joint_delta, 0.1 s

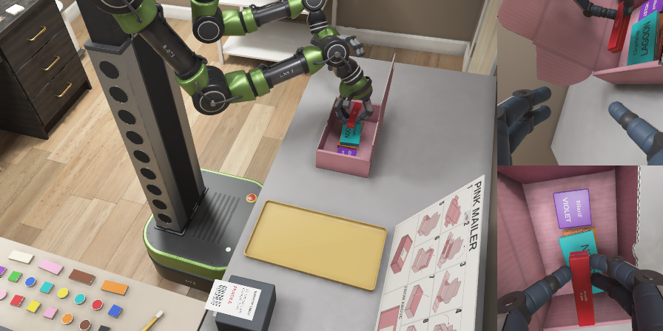R joints -34 17 86 -23 -71 -143, 558 49 107, -1 0 -100, -100 4 1, 18, tips 0 -17 145, 12 18 146, -12 18 146. L joints 27 -12 113 36 -92 -38, 508 245 156, 84 -45 -31, -43 -20 -88, 63, tips 0 41 145, 12 -40 146, -12 -40 146. Torso joints 694. Base. Camera 715 -1003 1096, -29 60 -75, 93 35 -9

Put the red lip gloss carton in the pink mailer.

R490502436494567513485t500507498i500494498m500495499 L500500500500500500501i500500500m500500500 B500500500
